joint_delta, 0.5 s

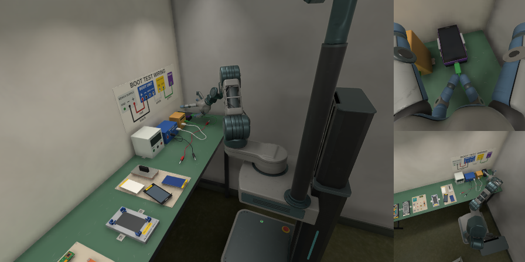R joints 4 60 35 98 -37 13 104, 633 -379 55, 71 -11 -70, -62 -57 -54, 121, tips 0 -126 136, 126 0 136, 0 13 159, -13 0 159. Torso joints 541. Base. Camera 6 752 635, 42 -76 -49, -89 -44 -9

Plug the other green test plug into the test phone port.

R578437557406404590448485t500500500i500500500m500490495r510500495 B500500500
